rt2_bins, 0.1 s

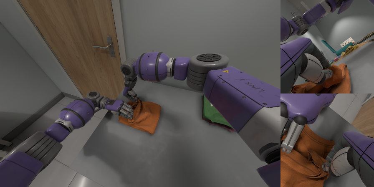R 531 -62 831, -30 -50 -81, 41 70 -58, 0, tips 17 46 122, 16 58 126, 5 53 124, -12 50 121. L 427 -7 834, -39 -66 -65, 33 55 -76, 0, tips 17 -45 122, 19 -60 126, 5 -56 125, -13 -51 122. Base. Head -11 47. Camera 174 -16 1283, 67 -14 -73, -20 -98 0

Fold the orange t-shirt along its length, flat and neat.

0 128 128 128 128 128 128 255 128 128 128 128 128 128 128 128 128 128 128 128 128 128 128 128 128 128 255 128 128 128 128 128 128 128 128 128 128 128 128 128 128 128 128 128
